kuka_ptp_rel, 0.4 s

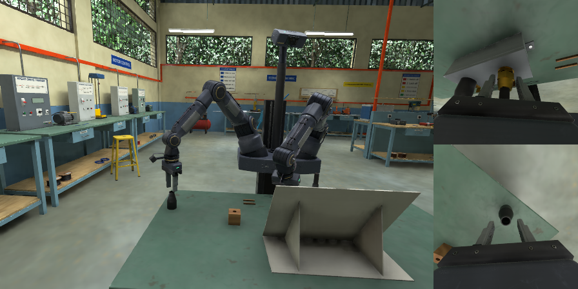R joints 23 46 -33 80 13 45 -5, 418 -551 106, 0 0 -100, -74 -67 0, 50. L joints -26 73 2 71 -18 77 14, 417 -21 99, -42 24 -87, -48 -88 -1, 46. Torso joints 590. Base. Camera 1428 -295 515, -98 -5 -19, -6 100 3

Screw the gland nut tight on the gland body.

R: PTP_REL {A1 0.08, A2 0.02, A3 0.03, A4 -0.06, A5 0.02, A6 0.03, A7 -0.05}
L: PTP_REL {A1 7.33, A2 -7.48, A3 -3.08, A4 10.74, A5 18.73, A6 -15.75, A7 27.25}
